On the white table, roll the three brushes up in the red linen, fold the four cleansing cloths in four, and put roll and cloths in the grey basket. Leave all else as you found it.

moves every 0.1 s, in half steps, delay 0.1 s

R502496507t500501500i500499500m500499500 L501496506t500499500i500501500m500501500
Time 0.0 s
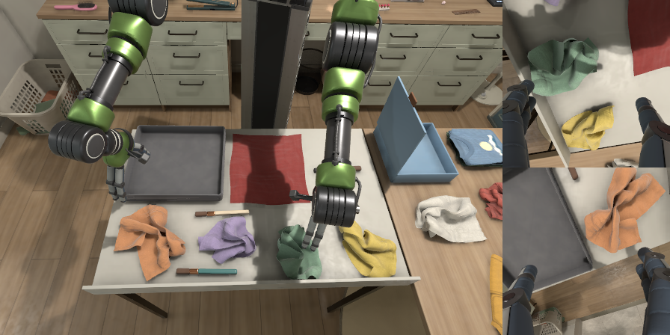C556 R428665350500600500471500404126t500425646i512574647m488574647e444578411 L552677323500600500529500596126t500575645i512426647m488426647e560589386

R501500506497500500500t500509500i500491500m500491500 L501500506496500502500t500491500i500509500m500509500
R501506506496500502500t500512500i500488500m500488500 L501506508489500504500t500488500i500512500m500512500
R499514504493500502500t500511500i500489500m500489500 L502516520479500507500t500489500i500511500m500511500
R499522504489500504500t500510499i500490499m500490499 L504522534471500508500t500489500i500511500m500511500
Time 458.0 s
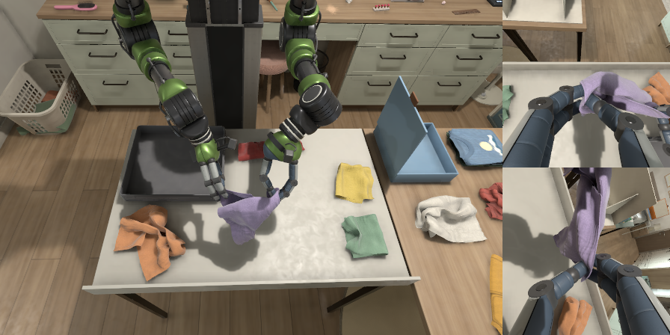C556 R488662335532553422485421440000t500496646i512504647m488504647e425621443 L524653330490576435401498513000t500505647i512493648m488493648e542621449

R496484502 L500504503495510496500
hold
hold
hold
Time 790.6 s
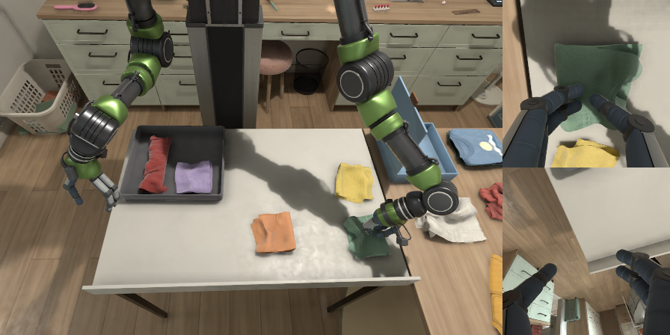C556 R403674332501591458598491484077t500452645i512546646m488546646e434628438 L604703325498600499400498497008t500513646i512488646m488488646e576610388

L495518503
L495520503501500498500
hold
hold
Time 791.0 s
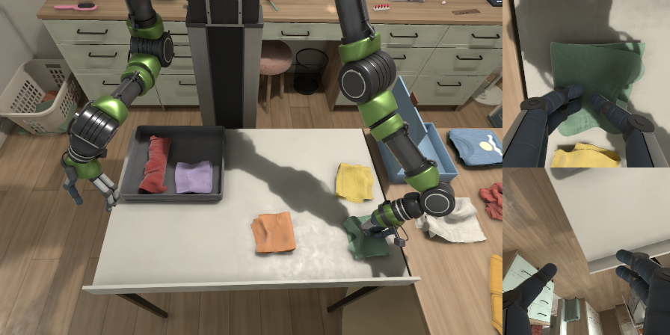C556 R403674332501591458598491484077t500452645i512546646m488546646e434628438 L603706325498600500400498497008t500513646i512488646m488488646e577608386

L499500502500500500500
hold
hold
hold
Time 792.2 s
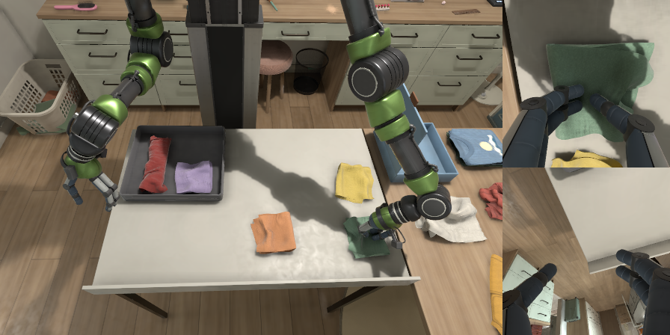C556 R403674333501591458598491484077t500452645i512546646m488546646e434628438 L603709325498600500400498497008t500513645i512488646m488488646e580604382

hold
Li500499501m500500501
hold
hold
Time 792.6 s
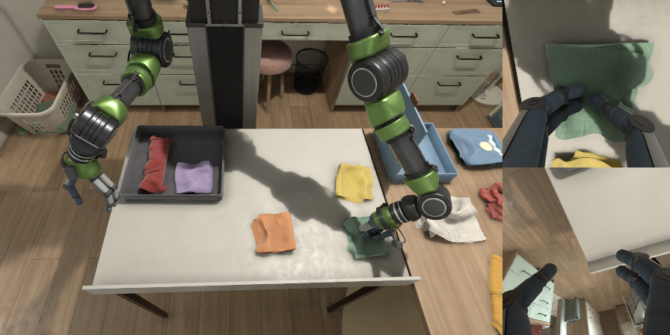C556 R403674332501591458598491484077t500452645i512546646m488546646e434628438 L603709325498600500400498497008t500513645i512489646m488488646e580604383

L496504505m500499501
hold
Lt500509500m500499500
Lt500511501
Lt500518504
Lt500518503
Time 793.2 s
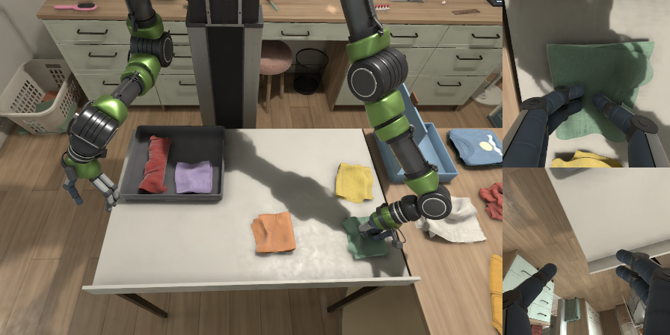C556 R403674332501591458598491484077t500452645i512546646m488546646e434628438 L604709325498600500400498497012t500518645i512489646m488489646e580604383

Lt500518503
Lt500518502
Lt500518502
Lt500518501
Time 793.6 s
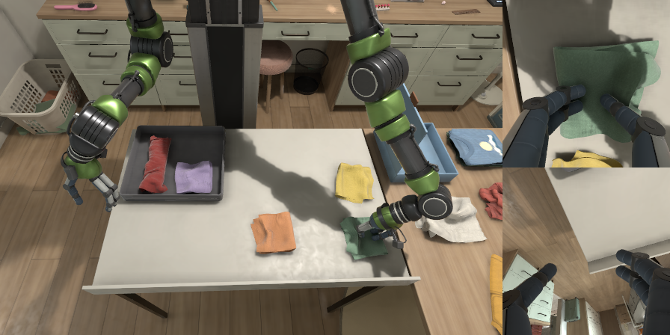C556 R403674332501591458598491484077t500452645i512546646m488546646e434628438 L604709325498600499400498497022t500529647i512491646m488490646e581604383

Lt500518501i500496501
Lt500519500
Lt500517500
Lt500516500
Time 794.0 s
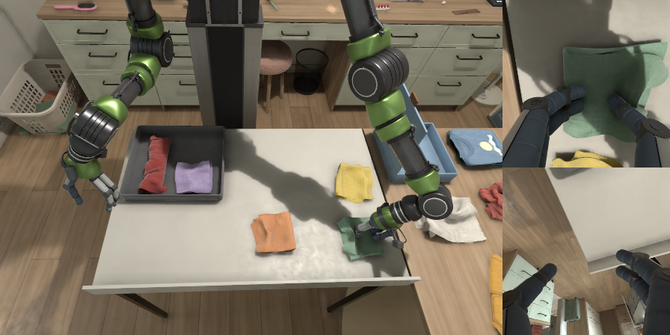C556 R403674332501591458598491484077t500452645i512546646m488546646e434628438 L604709325497600499400497497030t500538648i512491645m488491645e581604383

Lt500514500
Lt500512500
Lt500510499
Lt500509500
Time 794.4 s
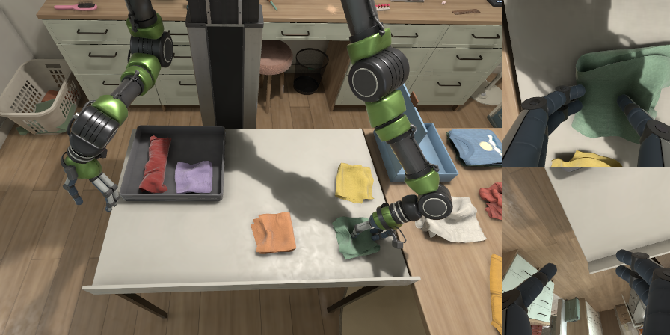C556 R403674332501591458598491484077t500452645i512546646m488546646e434628438 L603709325497600499400497497048t500554649i512488646m488488646e581604383

Lt500508499
Lt500507500
Lt500507499
Lt500507499
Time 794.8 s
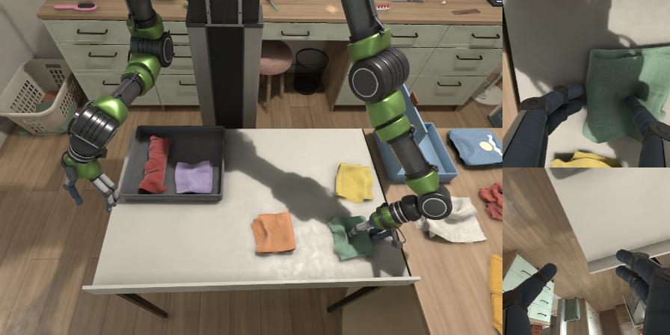C556 R403674332501591458598491484077t500452645i512546646m488546646e434628438 L603710325497600499400497497057t500562648i512487647m488488646e581604383

Lt500507499
Lt500506499
Lt500506499
Lt500505499
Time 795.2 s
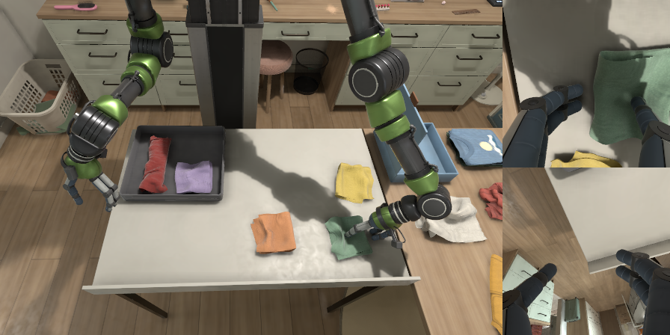C556 R403674332501591458598491484077t500452645i512546646m488546646e434628438 L603710325497600499400497497065t500570647i512487647m488488646e581604383

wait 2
Li500499500
hold
L499498502i500498501
L499490502
L499480502m500499501
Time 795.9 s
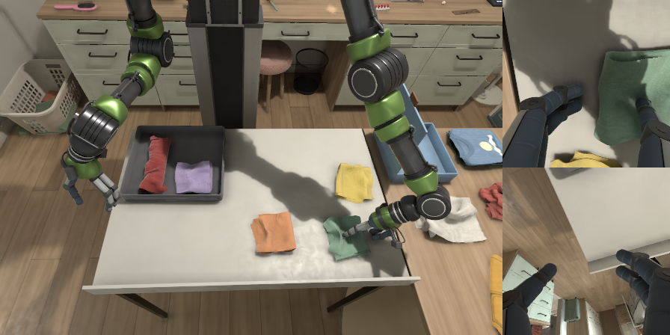C556 R403674332501591458598491484077t500452645i512546646m488546646e434628438 L603710325498600500400498497071t500575646i512487646m488488646e580604383

L496470502
L496464502i500501500
L495468503
hold
